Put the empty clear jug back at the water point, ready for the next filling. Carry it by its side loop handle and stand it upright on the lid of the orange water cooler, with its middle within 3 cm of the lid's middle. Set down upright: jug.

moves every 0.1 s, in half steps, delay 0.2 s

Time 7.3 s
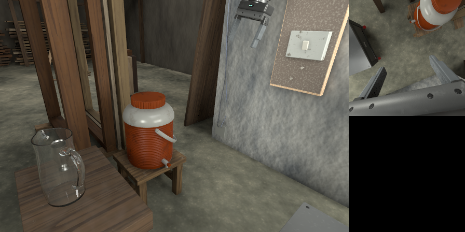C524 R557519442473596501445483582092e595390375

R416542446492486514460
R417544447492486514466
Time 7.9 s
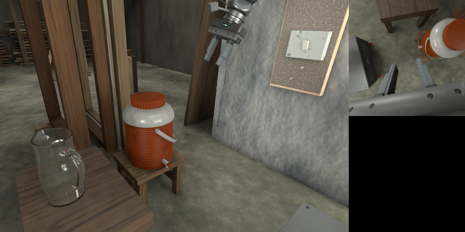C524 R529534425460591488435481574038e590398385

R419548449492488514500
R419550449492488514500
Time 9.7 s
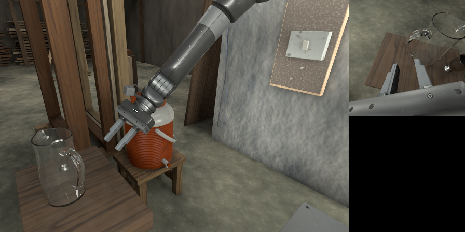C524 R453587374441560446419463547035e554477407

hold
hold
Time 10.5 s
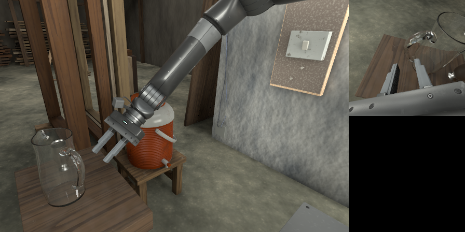C524 R447592370441559445420463547035e550482404

R453548456
R457542461
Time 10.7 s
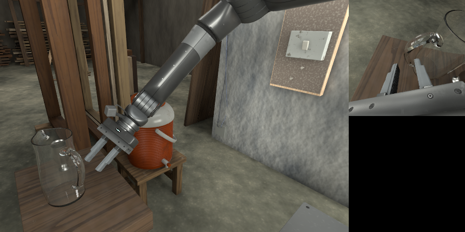C524 R441598364441559445420463547035e544489398

R465534467
R475524477
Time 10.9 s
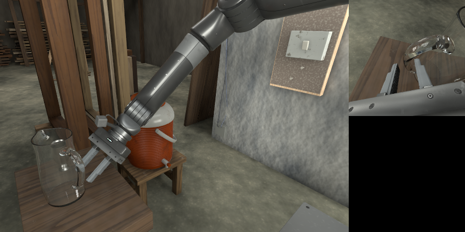C524 R436603360441559445420463546035e539495394

R487514488
hold
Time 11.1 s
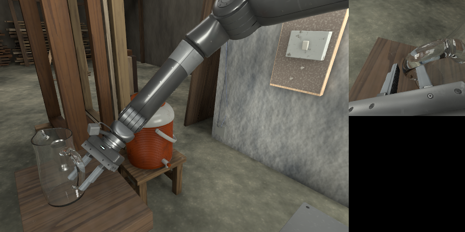C524 R434605357441559445420463547035e537498390

hold
hold
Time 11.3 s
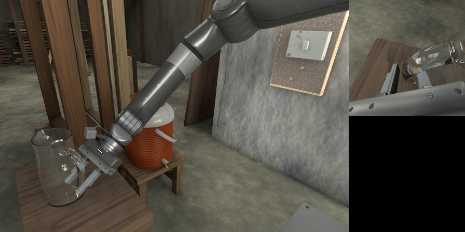C524 R433606357441559445420463547035e537499390

R500500500500500500465
hold
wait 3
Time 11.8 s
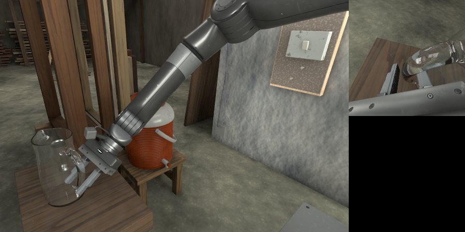C524 R433606357441559445420463547035e537499390

hold
hold
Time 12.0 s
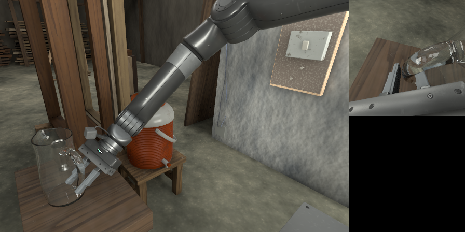C524 R433606357441559445420463547025e537499390

R502498501
R502492501
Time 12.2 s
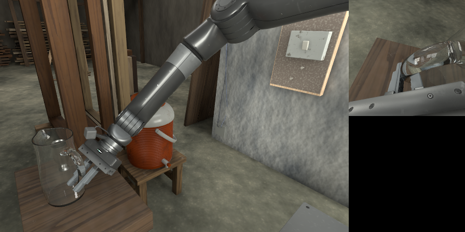C524 R433606356441559445420463547015e536499389

R500478500
R497462500
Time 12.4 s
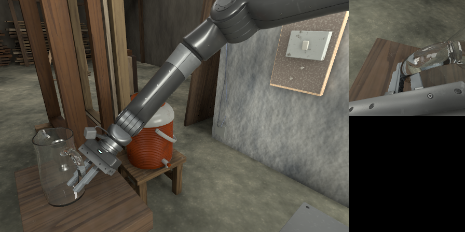C524 R433606356441559445420463547015e536499390

R496448502
R499444504
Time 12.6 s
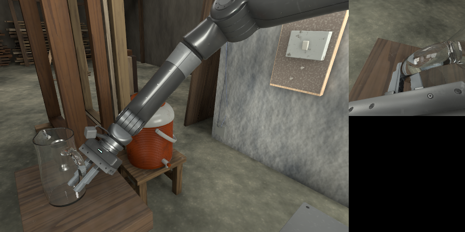C524 R433604356442560444419465547015e536495390

R499448504
R499466502
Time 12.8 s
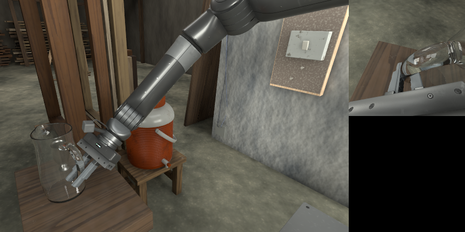C524 R433599356442560445419465547015e537490392

R500484500
hold
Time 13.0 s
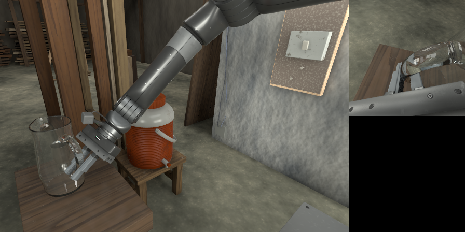C524 R433594357442560445419465547015e537487393

R499494502504500505500
R499496502504500508500
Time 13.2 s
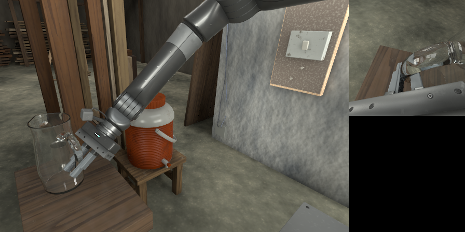C524 R433594356442560445419465547015e537487393

hold
R500496503
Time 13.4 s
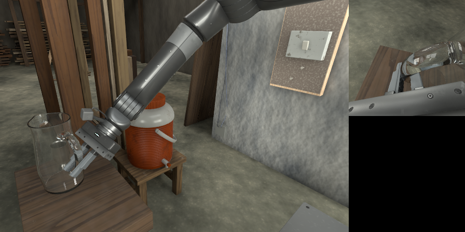C524 R433593356442559445419464547015e538487393

hold
hold
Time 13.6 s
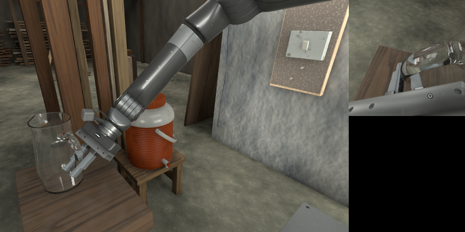C524 R433594357441559445420463547015e538488393

R500472503
R500444503504500505500
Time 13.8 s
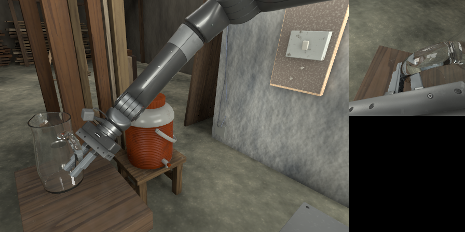C524 R433593357441559445420463547015e538487393

R502418511504502505500
R504408518502504504500
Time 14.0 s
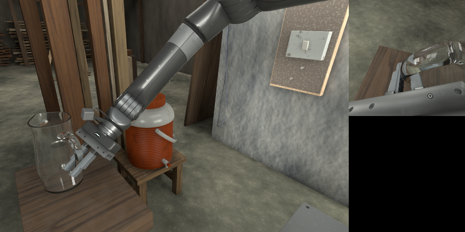C524 R433590357441559445420463547015e539483395

R506402536502512504500
R510402551502522504500
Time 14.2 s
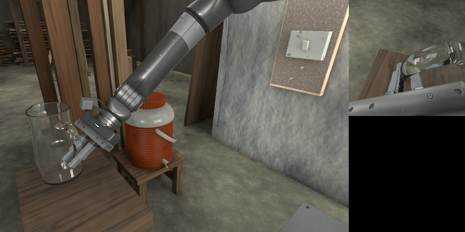C524 R434582358440559446420463548015e541475397

R517410569502530504500
R518422580502534504500
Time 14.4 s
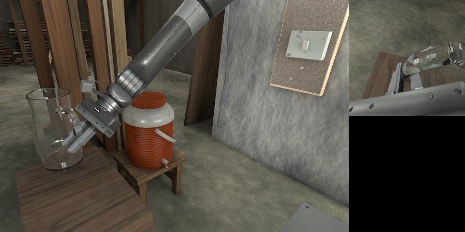C524 R434574360438559448422463551015e543470398

R521436590502534504500
R524446596503534502500
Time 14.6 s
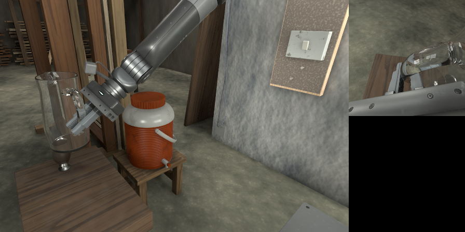C524 R436565368433559455428463559015e549463403

R528454602503536502500
R529462603503536502500
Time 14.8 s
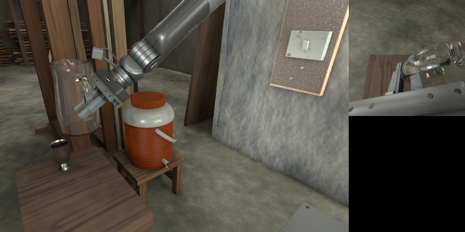C524 R438558377427559465437463568015e557460407

R531470607503534502500
R530474608503534502500
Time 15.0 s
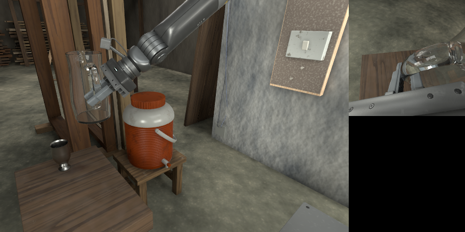C524 R442552390422559478449463578015e570459413

R530478608503536502500
R532484610503536502500
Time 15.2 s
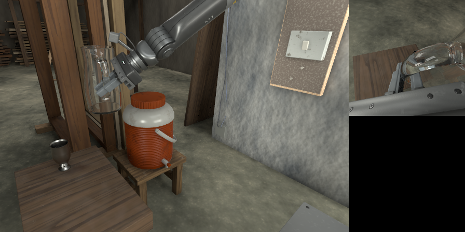C524 R445550402420559487460464584015e577460416

R532488610503534502500
R533492611504534501500e533512509
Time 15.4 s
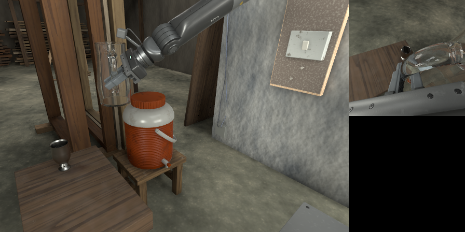C524 R448548413419559498472464589015e584464419

R533496608504536501500e527512507
R533500608504534501500e529530508
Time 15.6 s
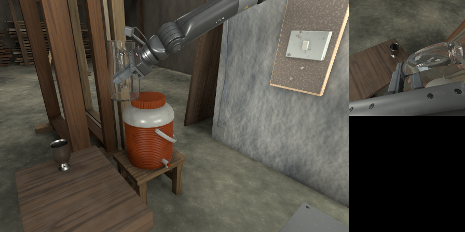C524 R451547425419559508484464592015e587466420

R534508603504528501500e524534508
R532512595506522499500e515526503
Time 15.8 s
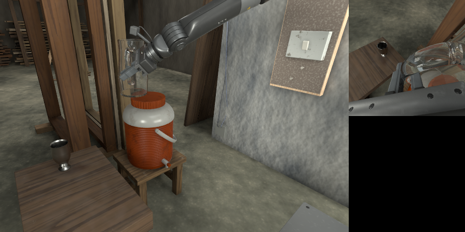C524 R454547434421559517493464593015e589466420

R525520575506514499500e506522502
R518526553e499522502
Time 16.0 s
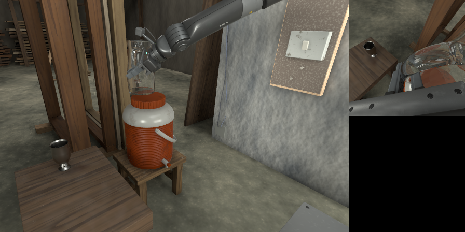C524 R457549445423558525504465593015e592469421

R510526527e497524500
R505522511e499526502
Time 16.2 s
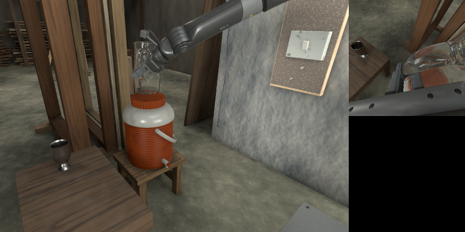C524 R460552455424558530509464593015e592472421

R500518500504500498500e500526500
R500514500505500496500e500522500
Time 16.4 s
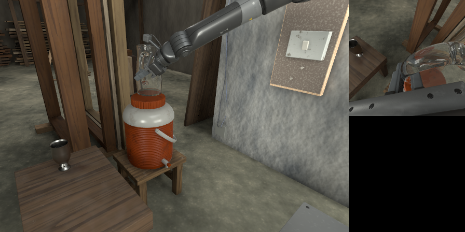C524 R461555458424558530509464593015e592474421

R501506498e500514500
Re500508500
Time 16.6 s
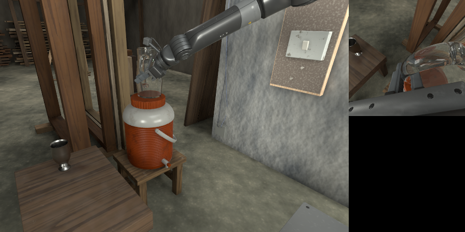C524 R461557458425559530509464593015e592476421

Re500504500
Re497502500
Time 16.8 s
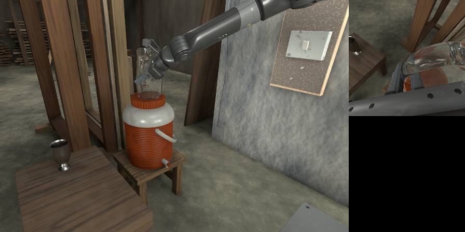C524 R461558458425559531509463592015e592477421

Re497502500
R502500501e497502500
R500500500500500500520
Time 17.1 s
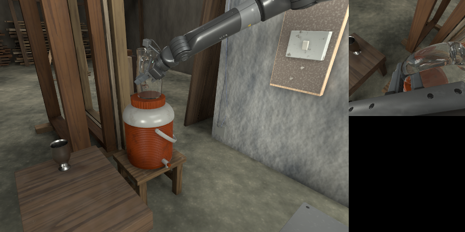C524 R461558458425559531509463592015e592477421

hold
hold
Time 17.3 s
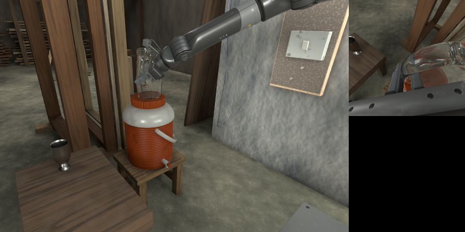C524 R461558458425559530509463593015e592477421

hold
hold
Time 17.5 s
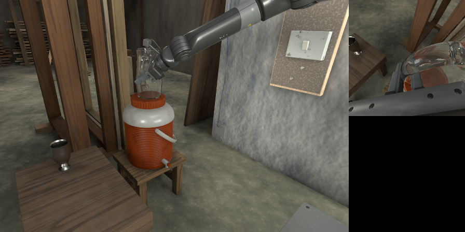C524 R461558458425559530509464593015e592477421

hold
hold
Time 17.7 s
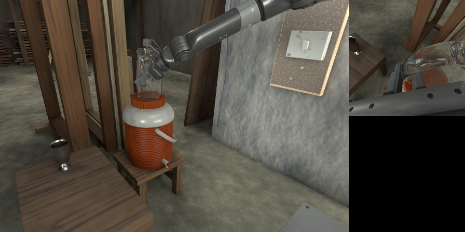C524 R461558458425559530509463593023e592477421

hold
R503496500
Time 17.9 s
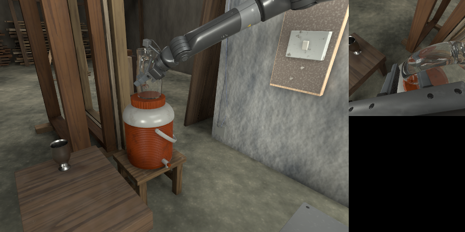C524 R461558458425559531509463592035e592477421

R515488493500500497500
R528478488
R545464483
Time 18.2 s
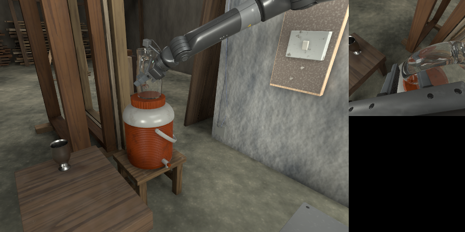C524 R461558457425559531509463592035e592477421

R555454478
R563446474
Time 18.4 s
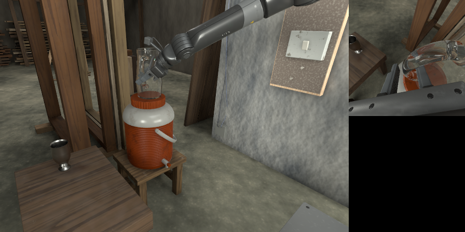C524 R466555456426560531508463593035e598473422

R563442474
R560440475
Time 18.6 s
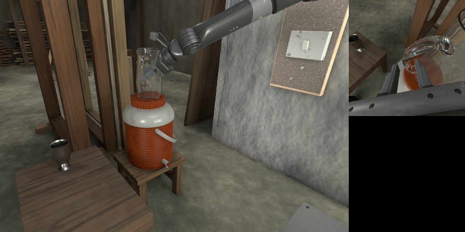C524 R470551454426559531508463592035e602470422

R552442476
R542452483
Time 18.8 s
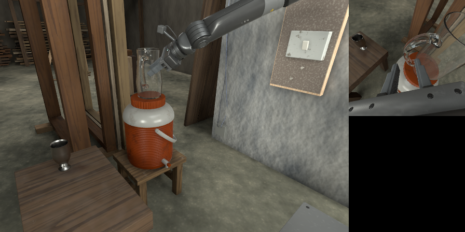C524 R477545451426560531509463592035e610465422

R529464487
R515478493
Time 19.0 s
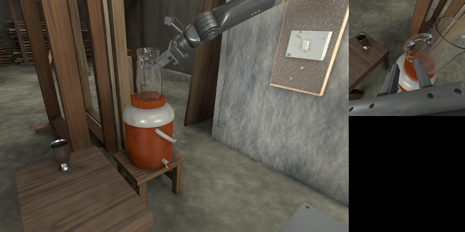C524 R484537448426560531508463592035e618457421

R506492499
hold
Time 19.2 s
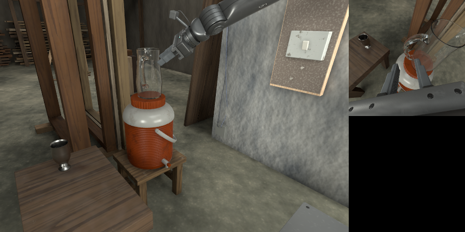C524 R487534447426560531508463592035e620454420

hold
hold
